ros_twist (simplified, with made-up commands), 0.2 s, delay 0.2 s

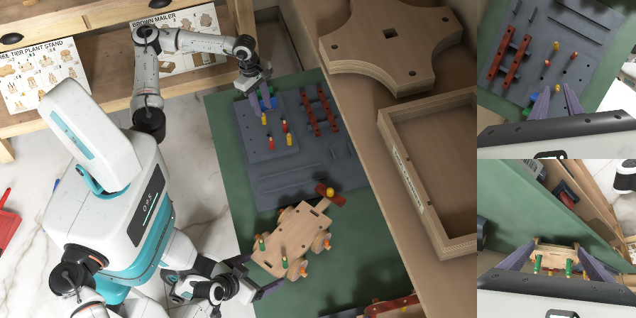R 420 22 61, 31 65 -70, -91 42 0, 110. L 273 552 113, 16 -7 -98, -43 -90 0, 35. Base. Camera 735 -601 1587, -27 52 -81, 95 30 -12

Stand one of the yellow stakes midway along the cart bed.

right_twist: {linear: {x: 0.000, y: 0.000, z: 0.000}, angular: {x: 0.00, y: 0.00, z: 0.00}}
right_gripper: {position: 0.100}
left_twist: {linear: {x: 0.000, y: 0.001, z: -0.102}, angular: {x: 0.00, y: 0.00, z: 0.00}}
left_gripper: {position: 0.035}
cmd_vel: {linear: {x: 0.000, y: 0.000}, angular: {z: 0.00}}
